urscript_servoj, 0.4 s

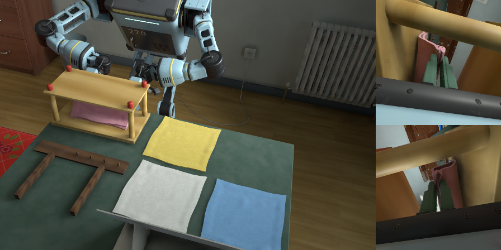R joints 114 30 -103 113 -9 -85 13, 635 -104 75, 99 -2 -17, -17 0 -99, 8. L joints 114 30 -103 113 -9 -83 12, 638 95 75, 99 -2 -17, 17 0 99, 8. Torso joints 262. Base. Camera 1726 567 981, -75 -15 -65, -25 97 7
servoj([1.9876, 0.5314, -1.8024, 1.9783, -0.1559, -1.4835, 0.2220]) # right
rq_move(236) # right
servoj([1.9876, 0.5243, -1.7990, 1.9674, -0.1595, -1.4471, 0.2133]) # left
rq_move(237) # left
set_torso([0.262])
set_base([0.000, 0.000, 0.0000])

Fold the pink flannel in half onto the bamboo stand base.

servoj([1.9886, 0.5400, -1.7802, 2.0111, -0.0625, -1.4874, 0.1919]) # right
rq_move(240) # right
servoj([2.0023, 0.5337, -1.7901, 2.0000, -0.0559, -1.4478, 0.1915]) # left
rq_move(241) # left
